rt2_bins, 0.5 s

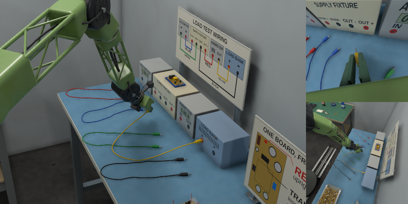R 1131 107 65, 67 -5 -74, -8 -100 -1, 10. Base. Camera -199 -734 1015, 74 46 -50, 54 -84 2

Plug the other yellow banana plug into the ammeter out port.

0 111 54 136 127 129 64 255 128 128 128
